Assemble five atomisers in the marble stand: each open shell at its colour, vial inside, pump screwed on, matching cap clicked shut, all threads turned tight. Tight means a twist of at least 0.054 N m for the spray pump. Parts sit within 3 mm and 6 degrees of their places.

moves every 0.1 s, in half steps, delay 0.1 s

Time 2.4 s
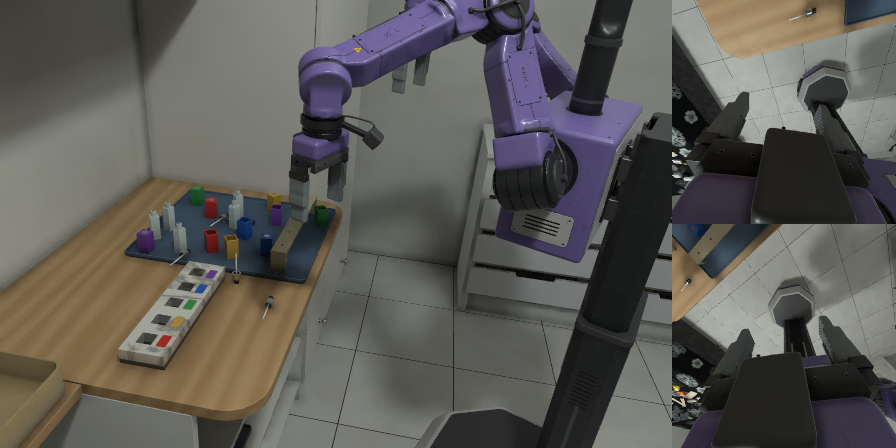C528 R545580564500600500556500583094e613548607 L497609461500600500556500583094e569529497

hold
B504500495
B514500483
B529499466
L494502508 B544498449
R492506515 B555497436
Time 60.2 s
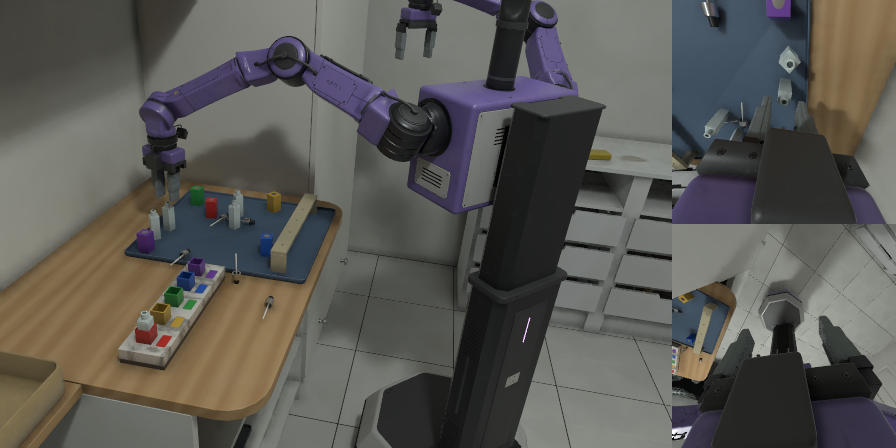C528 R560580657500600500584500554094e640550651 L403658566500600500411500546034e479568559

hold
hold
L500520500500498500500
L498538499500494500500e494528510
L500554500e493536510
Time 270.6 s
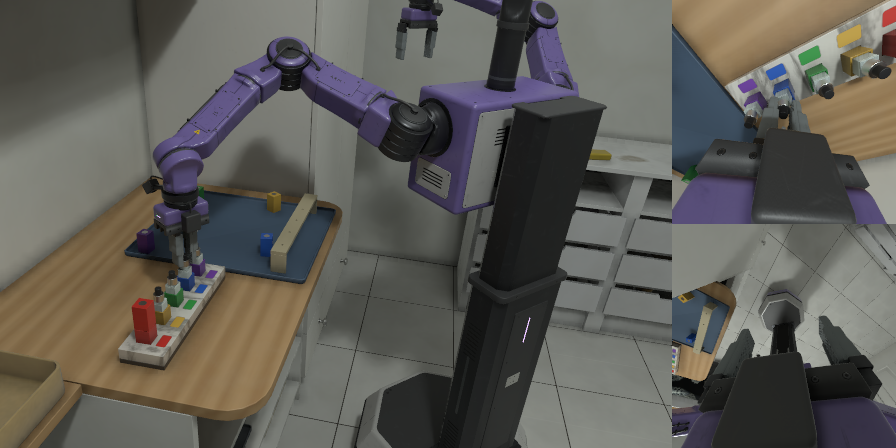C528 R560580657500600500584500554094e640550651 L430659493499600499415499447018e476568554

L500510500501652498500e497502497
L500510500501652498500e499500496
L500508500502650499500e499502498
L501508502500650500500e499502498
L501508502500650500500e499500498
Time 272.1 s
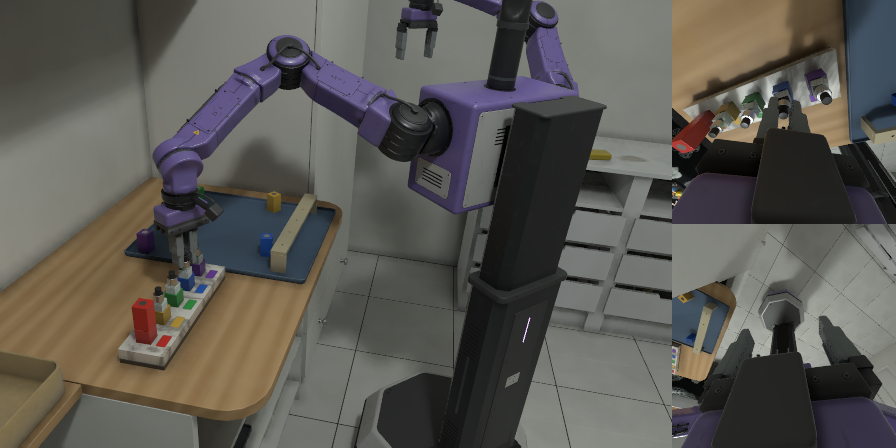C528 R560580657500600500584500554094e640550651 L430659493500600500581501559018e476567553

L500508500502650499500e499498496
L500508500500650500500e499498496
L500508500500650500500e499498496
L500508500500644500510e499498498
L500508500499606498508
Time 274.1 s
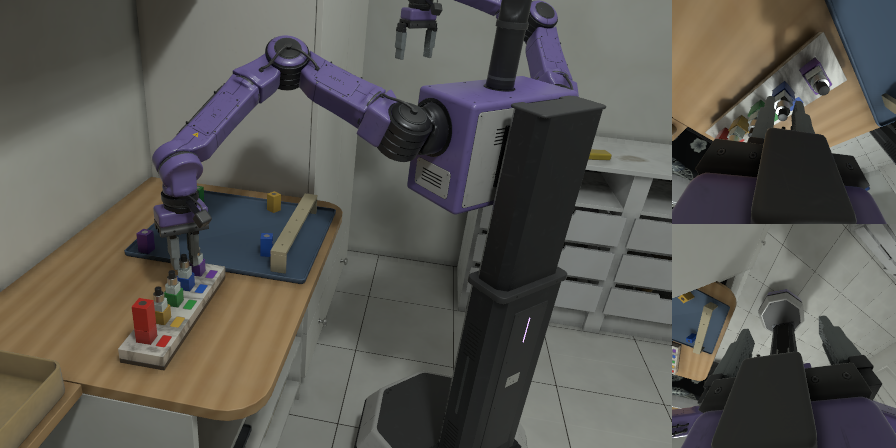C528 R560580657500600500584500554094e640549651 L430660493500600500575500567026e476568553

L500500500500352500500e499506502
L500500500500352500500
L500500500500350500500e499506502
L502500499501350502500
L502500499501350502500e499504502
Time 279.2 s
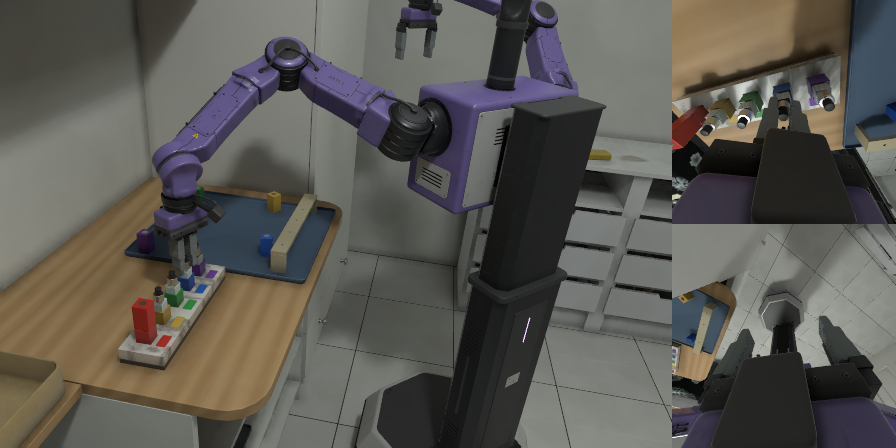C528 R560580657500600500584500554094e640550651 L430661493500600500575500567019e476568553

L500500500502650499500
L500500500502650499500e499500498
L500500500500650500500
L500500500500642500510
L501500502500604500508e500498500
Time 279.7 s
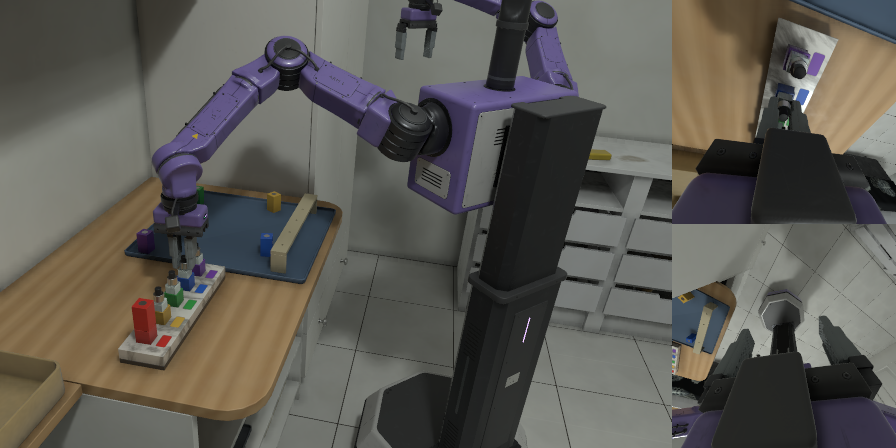C528 R560580657500600500584500554094e640550651 L430661493500600500598500481019e476568552

hold
L502500499500522500500
hold
hold
hold
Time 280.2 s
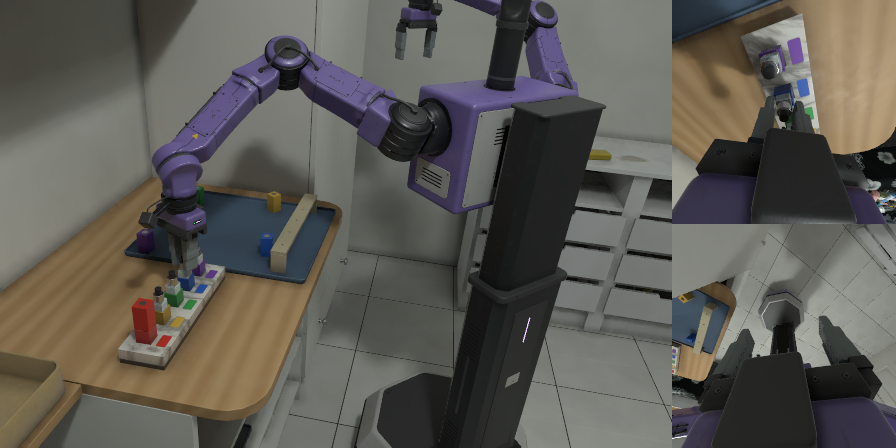C528 R560580657500600500584500554094e640549651 L430661493500600500579500439027e476567552

L500500500500460500500
L500500500500420500500e501502502
L500500500500384500500
L500498500500372500500e499506504
L500498500500370500500
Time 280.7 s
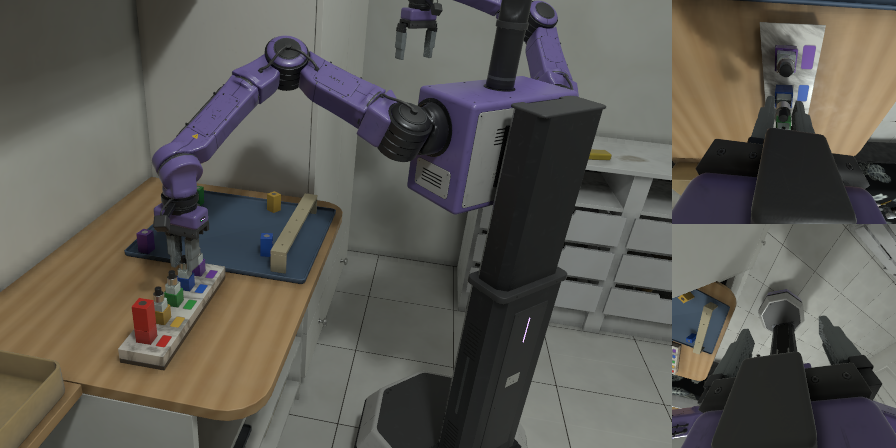C528 R560580657500600500584500554094e640550651 L430661493500600500599500485027e476568552

L500500500500370500500
L500500500500368500500e499506502
L500500500500368500500
L500500500500368500500
L500500500500370500500e501502502
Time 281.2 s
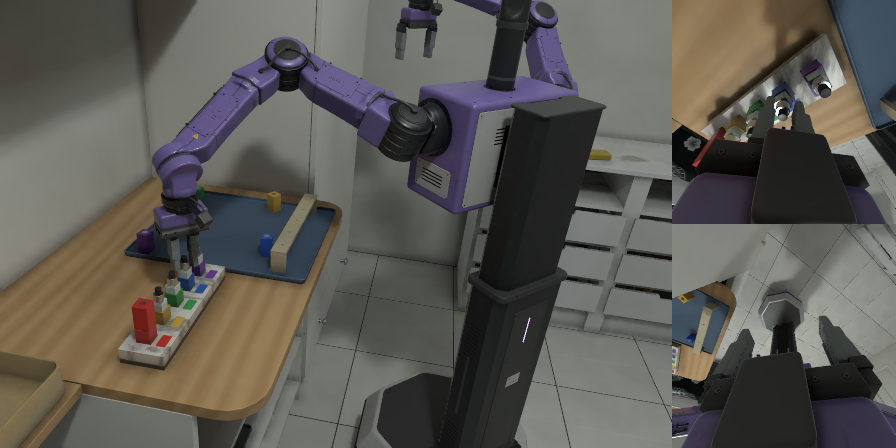C528 R560580657500600500584500554094e640550651 L430661493500600500579500561027e476568552

L500500500500370500500
L500500500500376500500e499506504
L500498500500408500500
hold
L500500500500480500500
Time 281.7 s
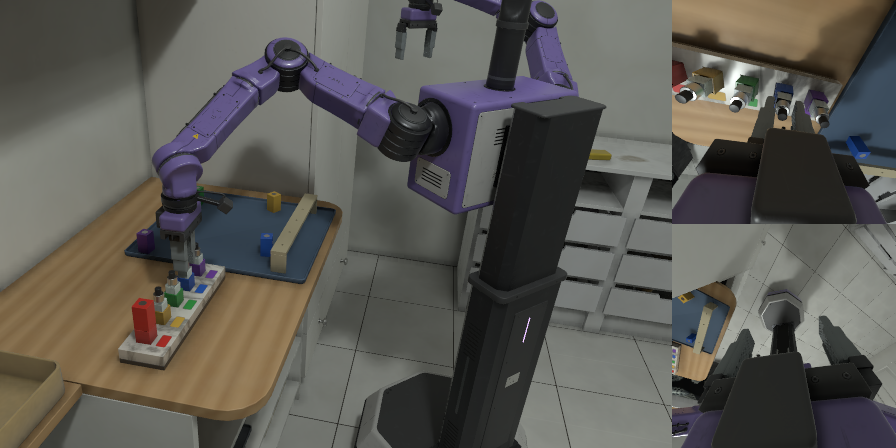C528 R560580657500600500584500554094e640549651 L430661493500600500508500600027e476569553

L502500499500494500484
hold
hold
hold
L500500500500508500500
L500500500500540500500
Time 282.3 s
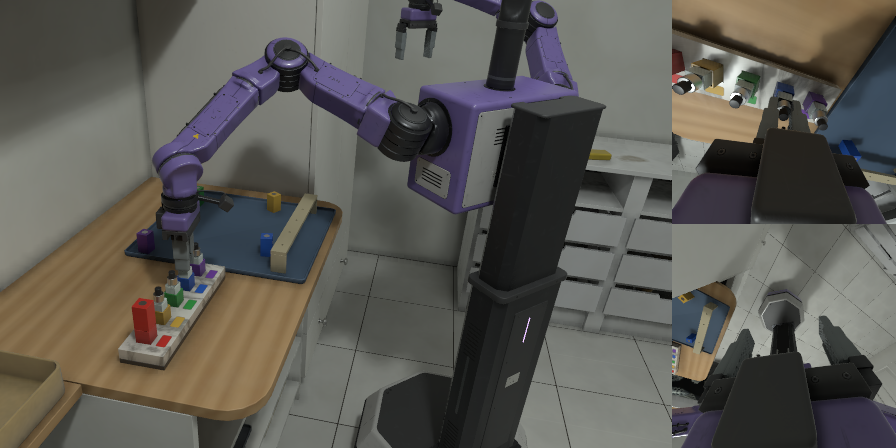C528 R560580657500600500584500554094e640549651 L430661493500600500506500600018e476569553

L500500500500580500500e500500500
L500500500500612500500
L500500500500626500500e500502500
L500500500500630500500
L500500500500630500500e500500500
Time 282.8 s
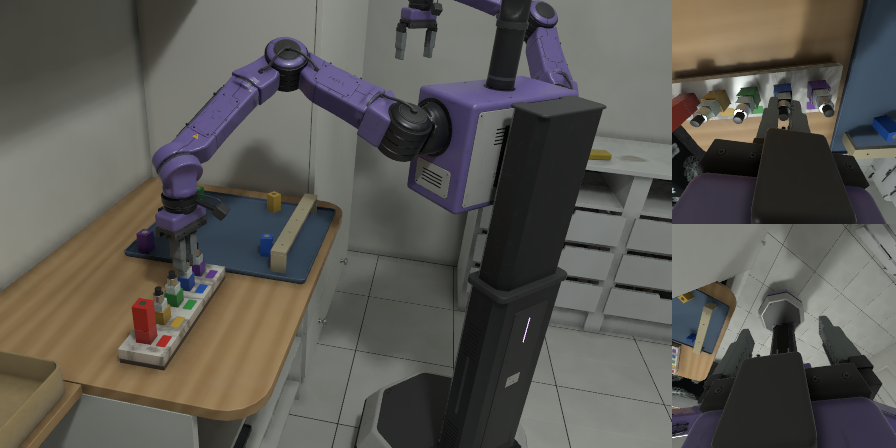C528 R560580657500600500584500554094e640550651 L430661493500600500560500580018e476568552

L500500500500632500500
L501500502500632500500e500498500
L501500502500632500500
L501500502500632500500e500500500
L500500500500630500500
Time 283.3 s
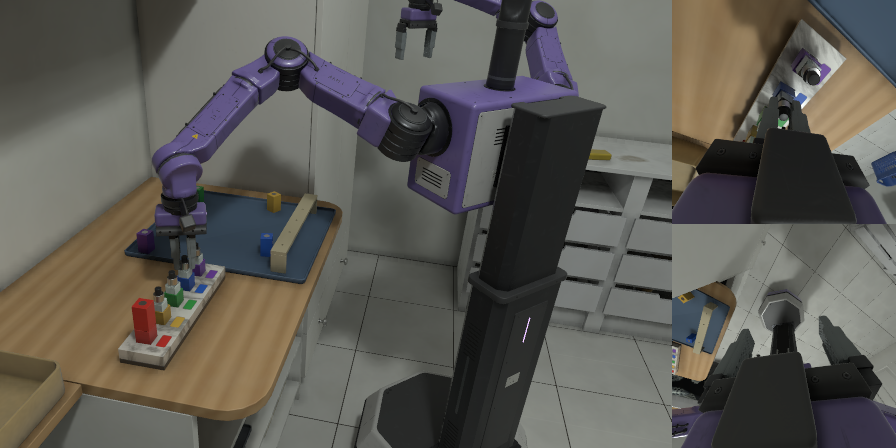C528 R560580657500600500584500554094e640549651 L430661493500600500600500502018e476568552

L500500500500624500500e499500498
L498500501501592502500
hold
hold
L500500500500506500500
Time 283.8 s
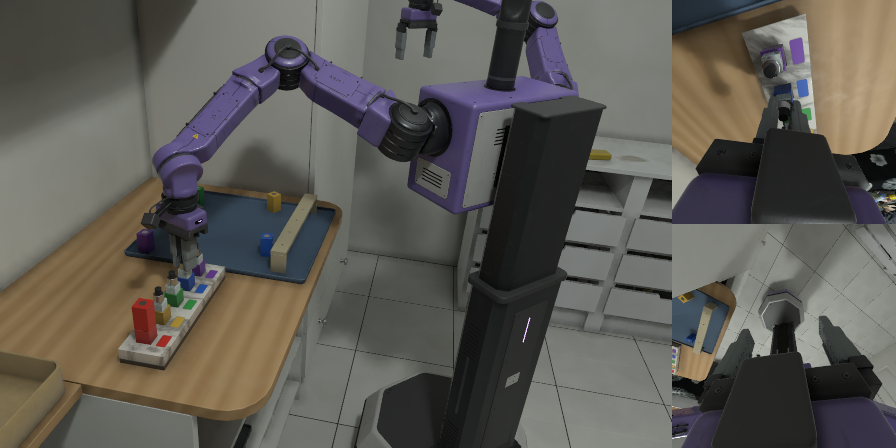C528 R560580657500600500584500554094e640550651 L430661493500600500580500440019e476567552

hold
hold
L500500500500478500500
L500500500500458500512
L500500500500456500500
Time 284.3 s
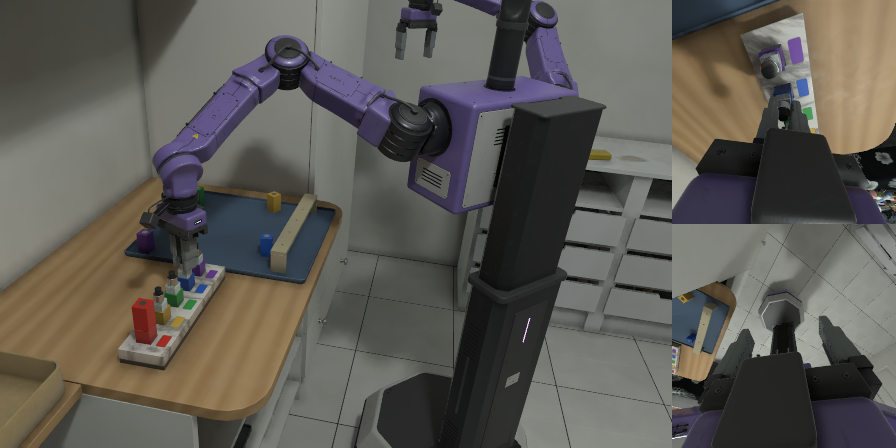C528 R560580657500600500584500554094e640550651 L430661493500600500584500446026e476567552

L500500500
hold
L500496500e499504504
L500474500e506492507
L497448505500500500511e513480511
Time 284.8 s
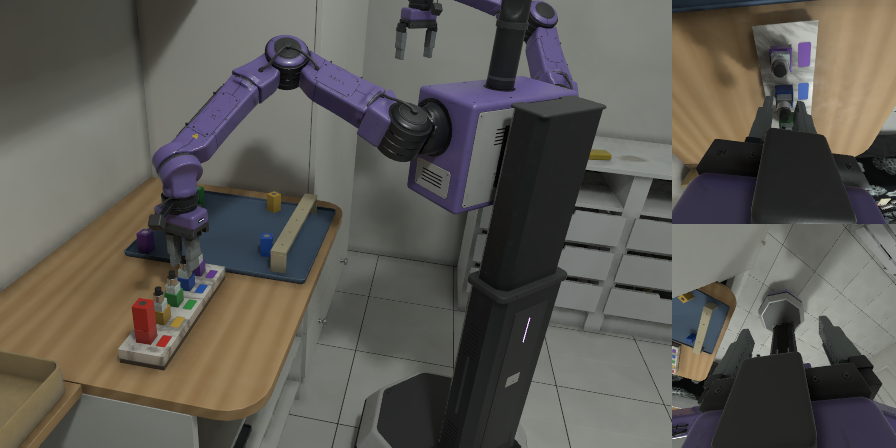C528 R560580657500600500584500554094e640549651 L430661493500600500590500457031e476567552

L482430526500498500500e519472517
L464428549500496500500e521476523
L441456579500494500500e516492527
L423490598500492500500e507512525
L415518611500490500500e498530523
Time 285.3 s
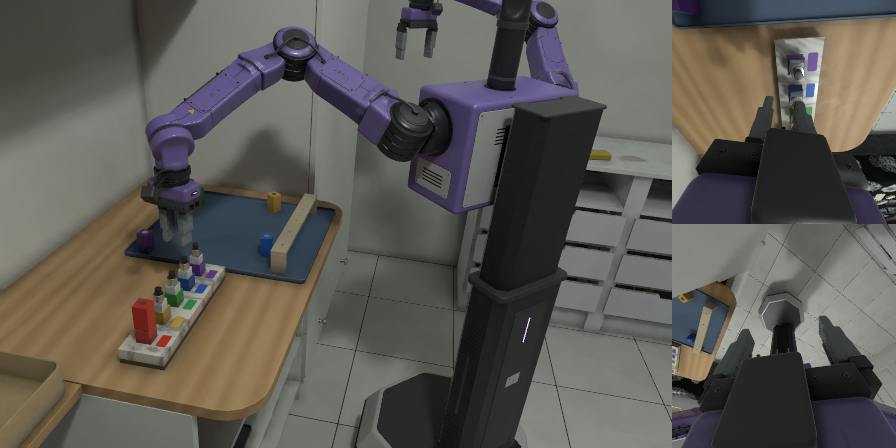C528 R560580657500600500584500554094e640550651 L423650503500600500591500460042e480564557

L410530616500490500500e491540519
L410532618502490499500e489544513
L410530618502490501500e483548505
L412532616502490501500e481554497
L415534611501490502500e476560490
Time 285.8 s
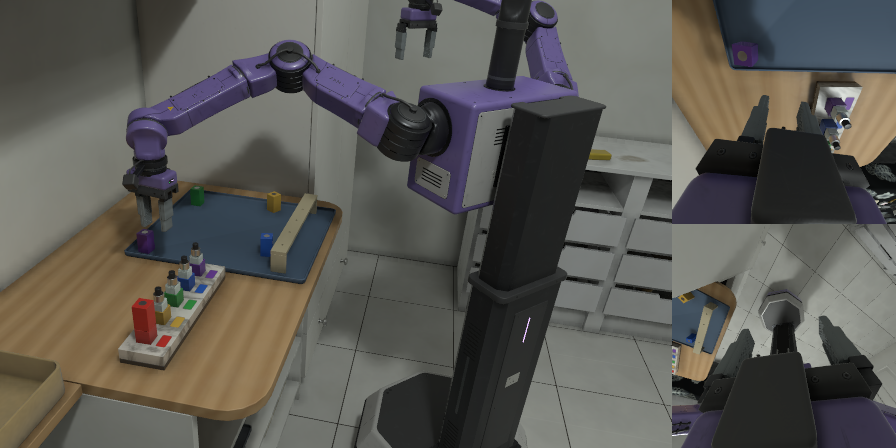C528 R560580657500600500584500554094e640549651 L405656526500600500594500466042e477573559

L433546587e478562487
L454554558
L479544529
L491526511
hold
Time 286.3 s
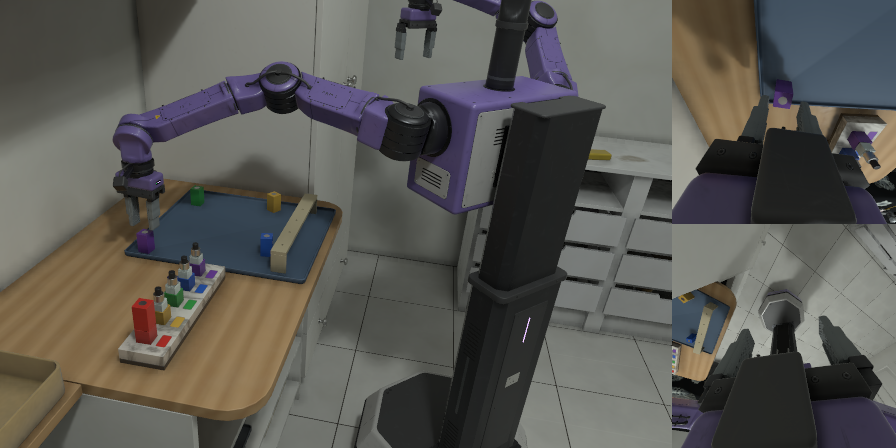C528 R560580657500600500584500554094e640550651 L396664538500600500595500469042e474583557

hold
hold
hold
L499514498500498500500
L499530498500496500500
L499542498
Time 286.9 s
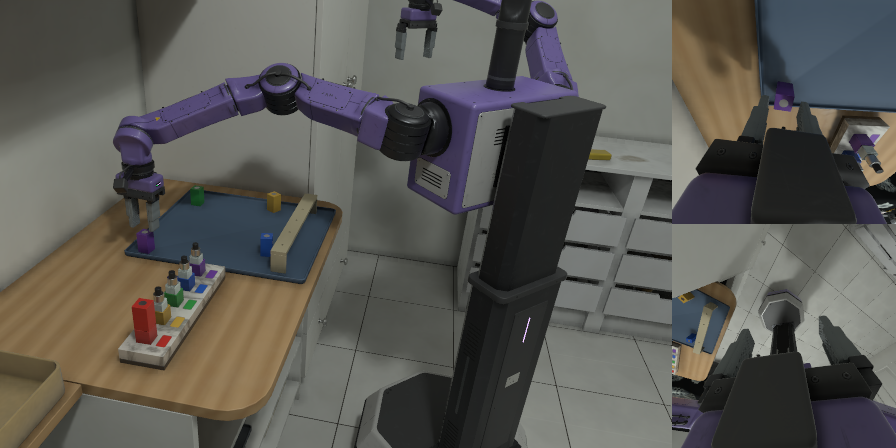C528 R560580657500600500584500554094e640550651 L396665538500600500595500469042e473584557

L499544498
L499532498
L502518499
hold
L502500501500500500477
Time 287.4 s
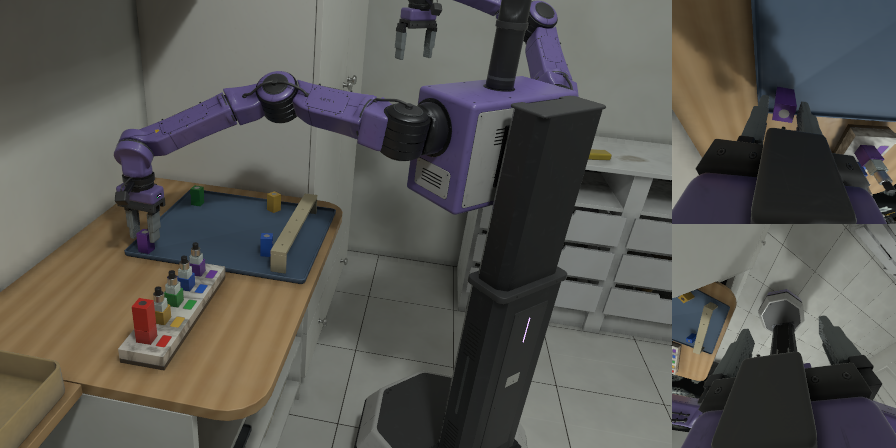C528 R560580657500600500584500554094e640550651 L396672538500600500596500471042e473587556

hold
L500500500
hold
L499496498
L503472497
L510446491e512462513
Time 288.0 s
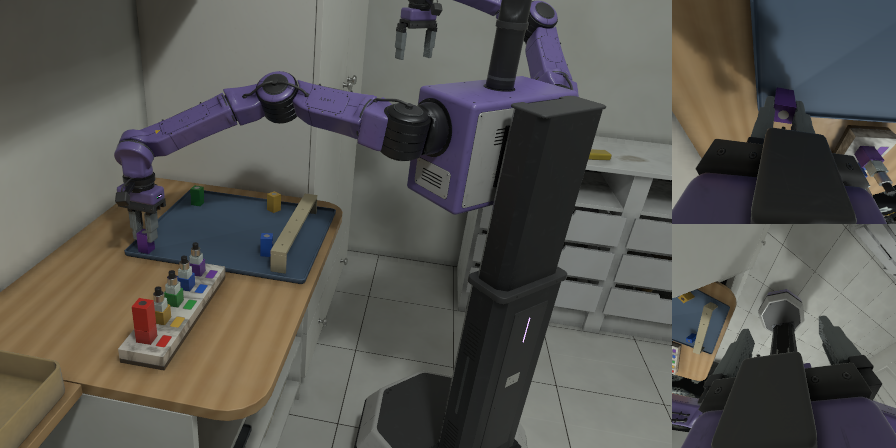C528 R560580657500600500584500554094e640550651 L396672538500600500596500471027e473587556

L534420474500498500500e522436527
L563412449500494500500e532418533
L588414430500492500500e543406534
L604422417500490500500e545410529
L608430412499490498500e544422523
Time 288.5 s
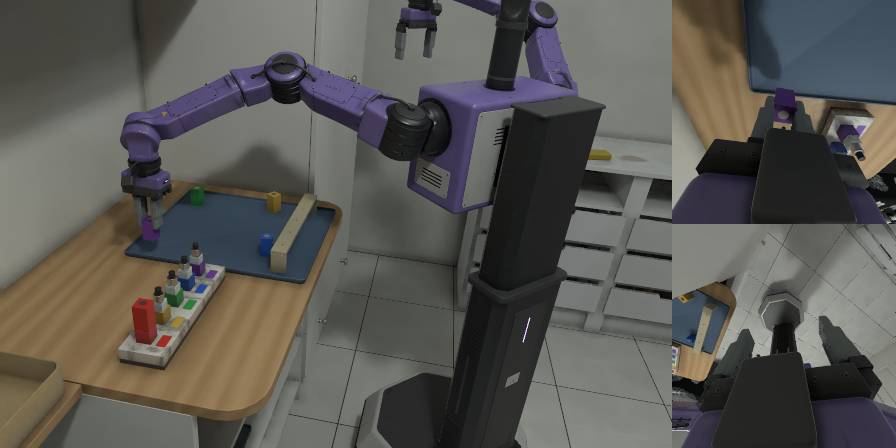C528 R560580657500600500584500554094e640550651 L405657530499600500596501473027e479571562

L612434409499490498500e542430515
L612434409499490498500e538436508
L608440412499490498500e534444503
L590468427499492498500e520464498
L566500446499494498500e507486496
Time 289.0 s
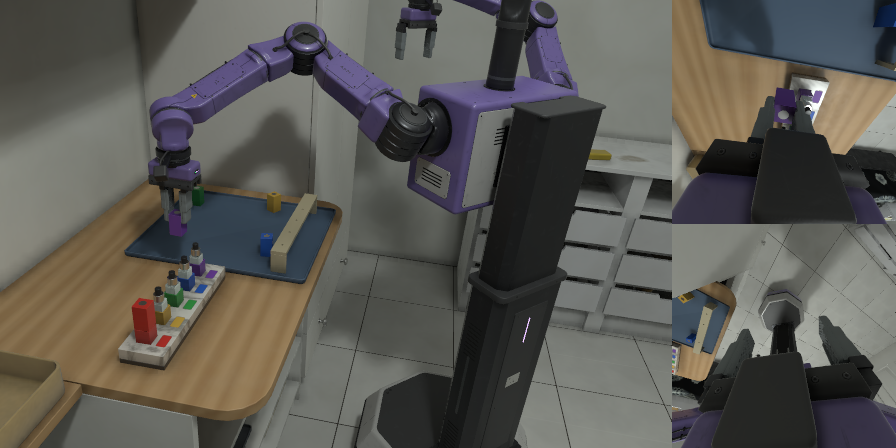C528 R560580657500600500584500554094e640549651 L426644512499600500598501480027e487559564

L537518469e499500496
L517516485e498504499
hold
hold
hold
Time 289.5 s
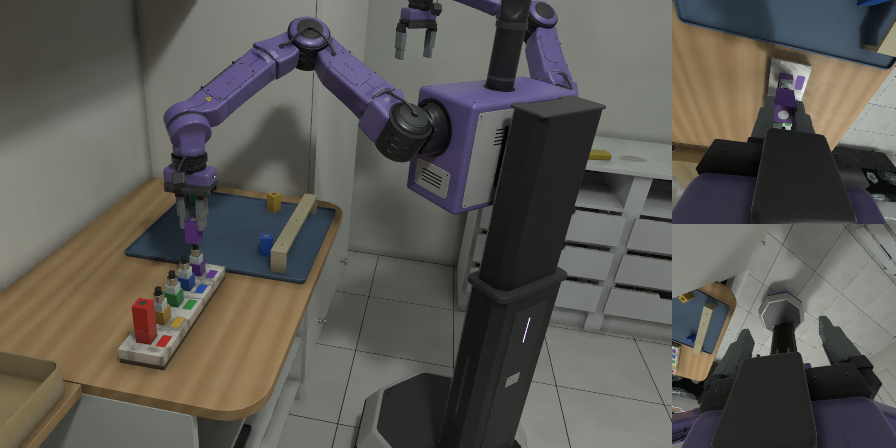C528 R559580657500600500584500554094e640550651 L433646507500600500598500482027e487559563

hold
hold
L500502500
L502504499500502500500
L504508499
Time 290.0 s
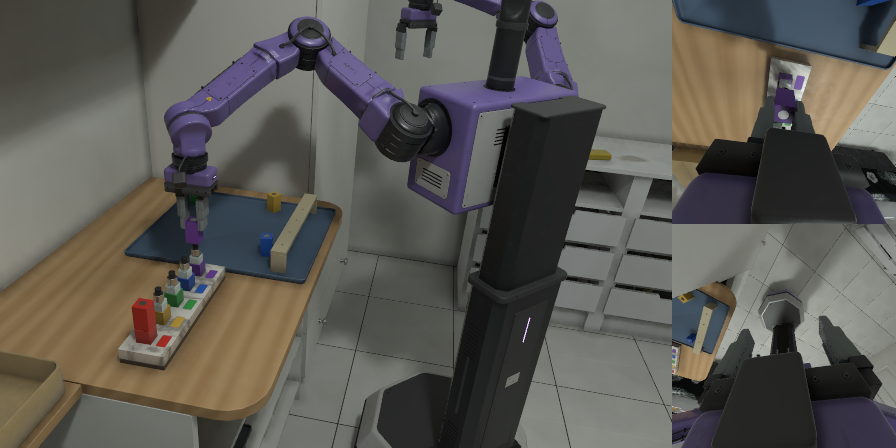C528 R560580657500600500584500554094e640550651 L433646507500600500598500482027e487559563

L504510499
L502512499
L500514500
L500514500
L500514500
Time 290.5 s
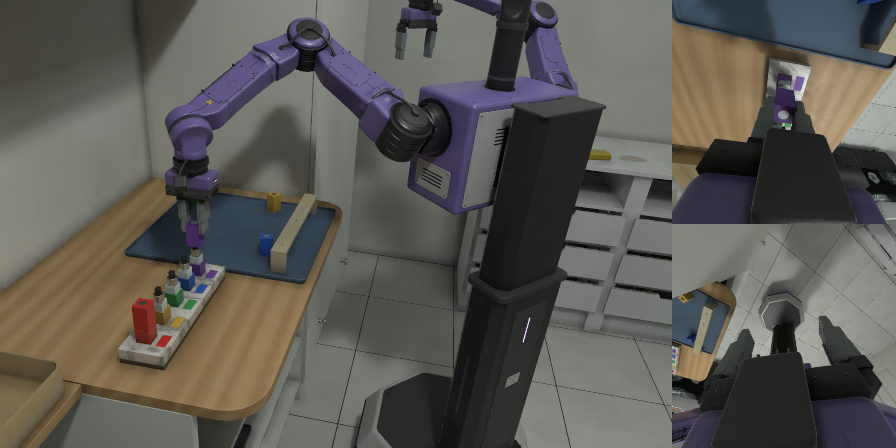C528 R560580657500600500584500554094e640550651 L433648507500600500598500481027e486559563

L500514500
L500516500
L500516500
L500516500
L500514500
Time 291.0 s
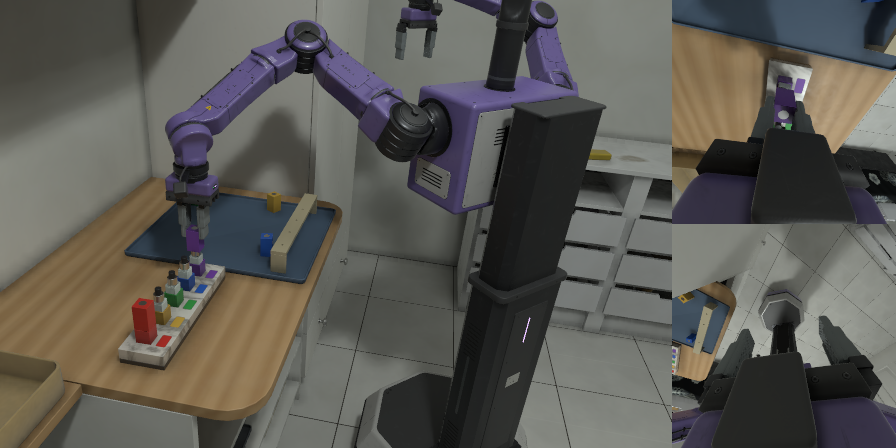C528 R560580657500600500584500554094e640550651 L433651507500600500598500481027e485561563

L500514500
L500514500
L500516500
L500516500e494512502
L500516500e494512502
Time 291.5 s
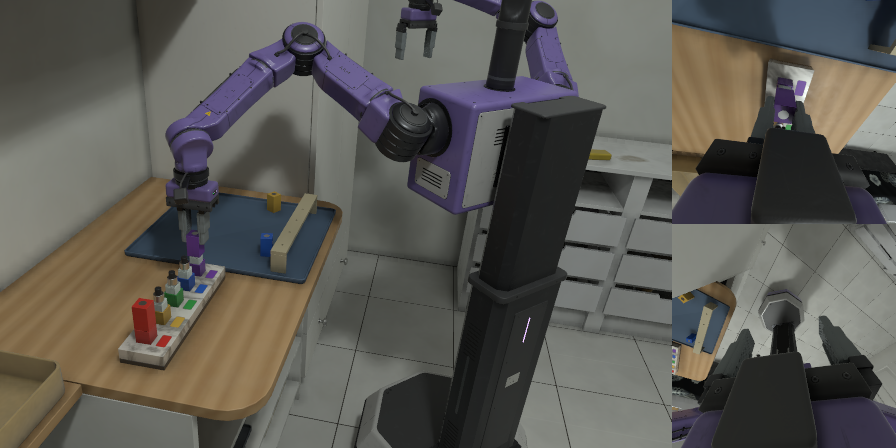C528 R560580657500600500584500554094e640550651 L433654507500600500598500481027e484562562

L502514499e494512502
L502514499
L502514499
L500514500
L500516500
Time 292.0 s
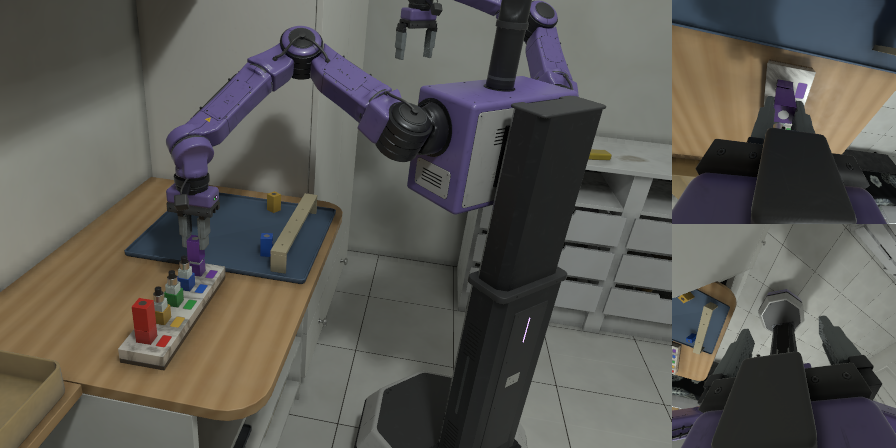C528 R560580657500600500584500554094e640550651 L433657507500600500598500481027e483564562

L500516500
L500518500
L500524500
L500528500
L499532498501500498500
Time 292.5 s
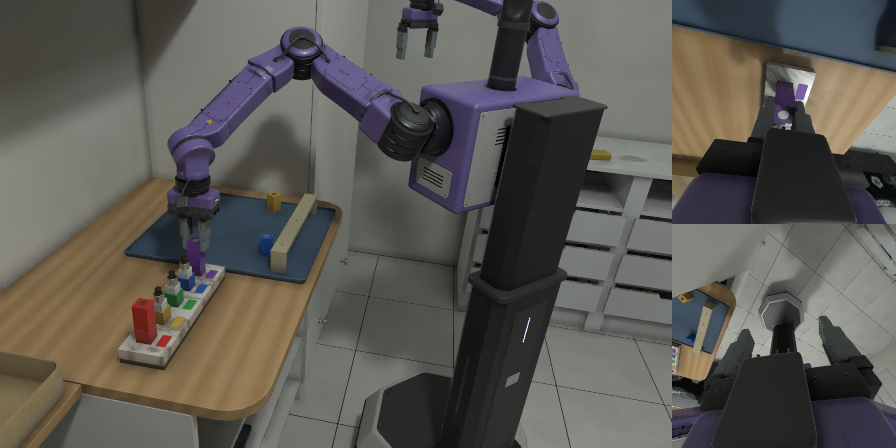C528 R561580657500600500584500554094e640550651 L433658507499600499598501481028e482564562

L499534498
L500532500
L500528500
hold
hold
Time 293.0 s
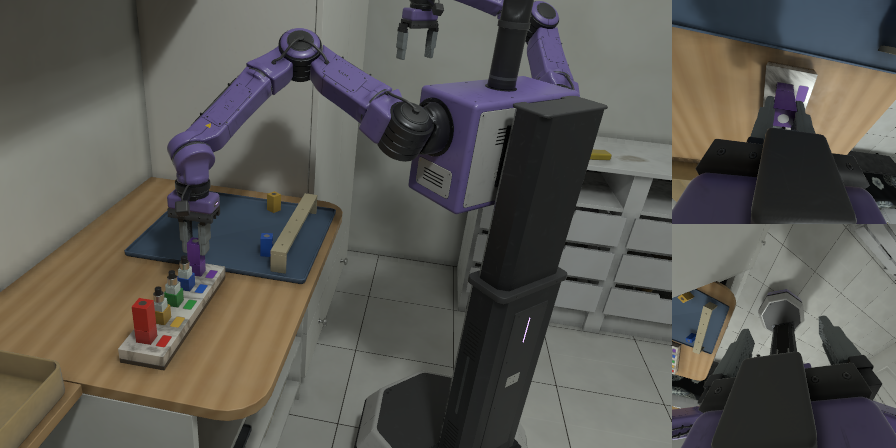C528 R561580657500600500584500554094e640550651 L433660507499600500598501481028e482565562

hold
L500512500
L500502500501500496511
L500500500
hold
hold
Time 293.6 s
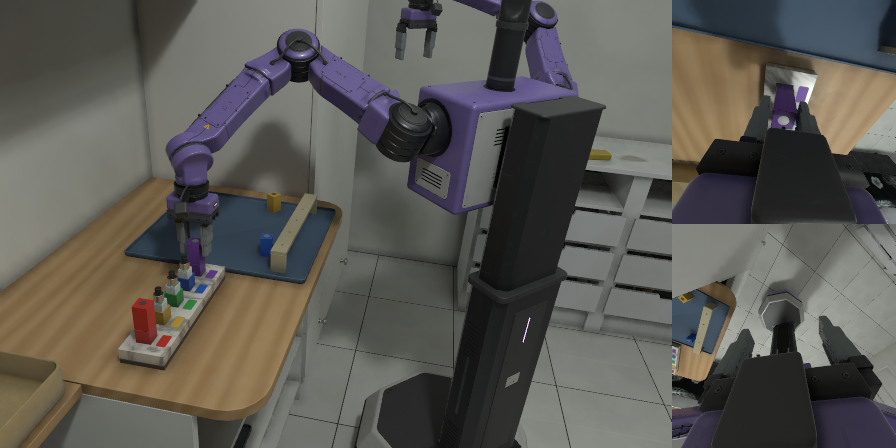C528 R559580657500600500584500554094e640550651 L433661507501600500598499481038e482565562

L502490499e502502506
L502472499e505494505
L499450502e515482510
L492430525e530468519
L488422553500502500503e542464530
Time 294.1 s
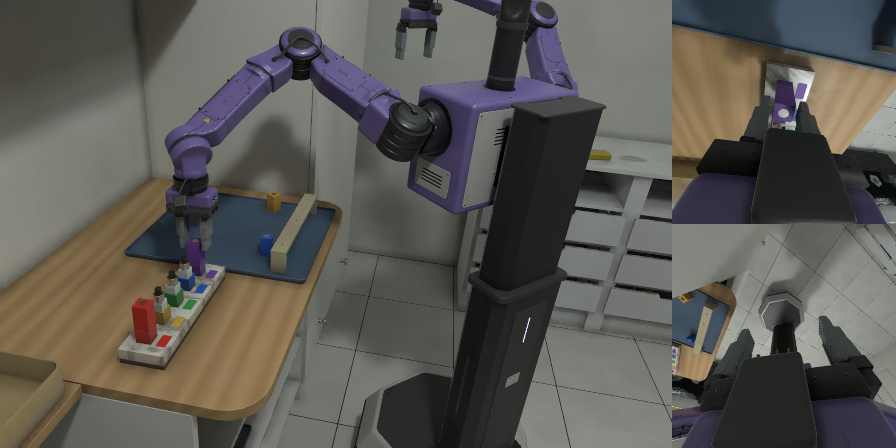C528 R560580657500600500584500554094e640550651 L433656507501600500598499481038e483564562

L481444588e545476542
L476478617e541494549
L470508633e535510551
L468522640500502500500e532518549
L469524642e529522544
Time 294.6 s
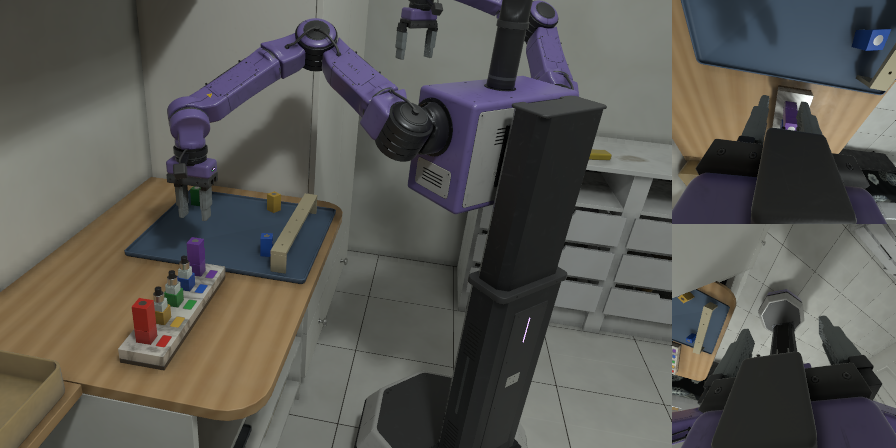C528 R560580657500600500584500554094e640549651 L428649529501600500598499480041e492561572

L471524641e526524541
L471522641502502499500e520528536
L471524641
L471524641502502499500
L469526642
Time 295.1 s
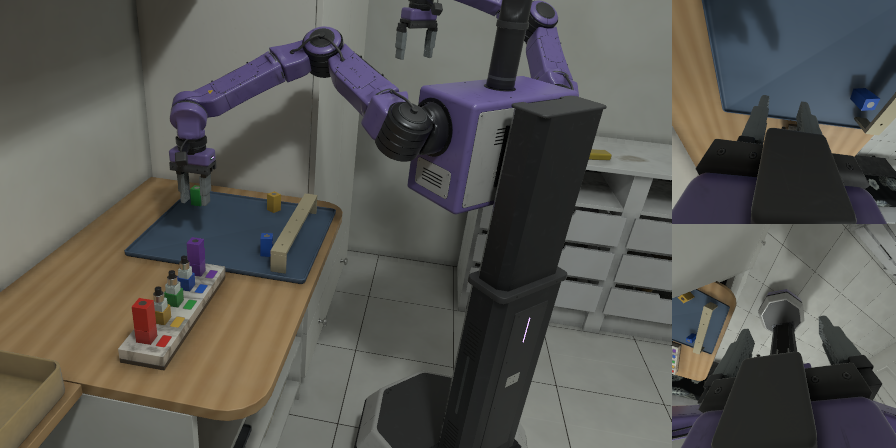C528 R560580657500600500584500554094e640549651 L423653554501600500598499479041e496565578

L469524642501502502500e501538518
L469524642e496544516
L471522641502504501500e487552512
L471522641e478554504
L470526639e470562496
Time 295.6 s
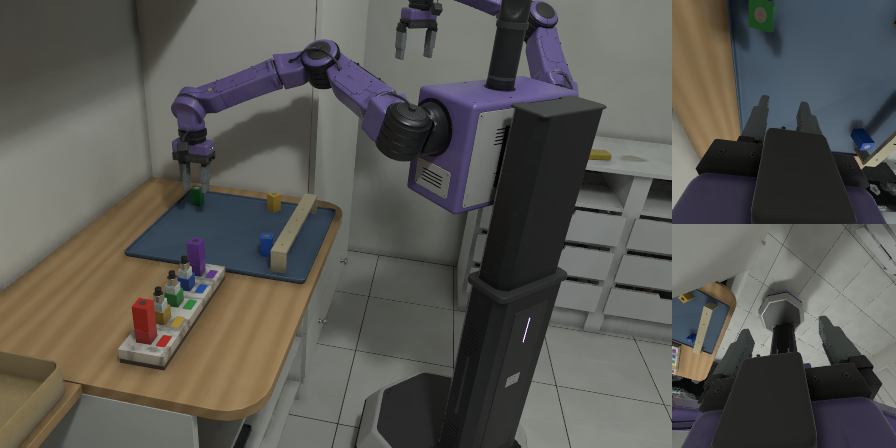C528 R560580657500600500584500554094e640550651 L417658582501600500597499477041e496573582

L470528633e461568486
L477540604500502500500e464572481
L484548569
L493542533
L496526514
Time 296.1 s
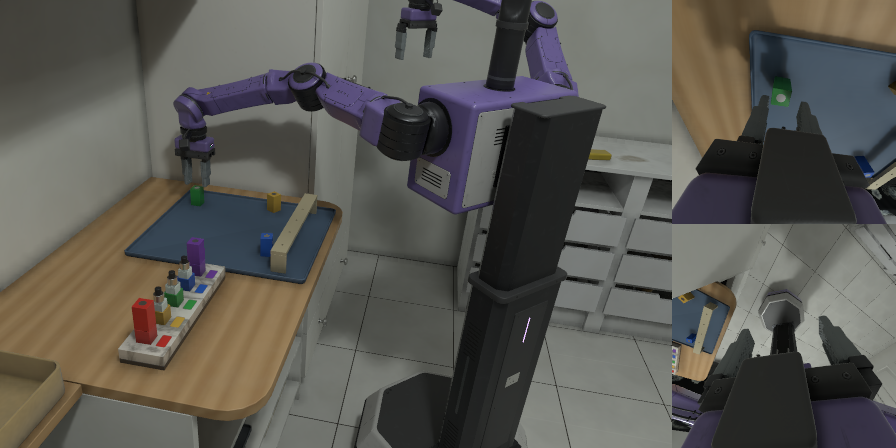C528 R560580657500600500584500554094e640550651 L413666605501600499597498476041e488588579

L499508502502500501500
L500502500
hold
hold
L498504501
L496508501499498502500
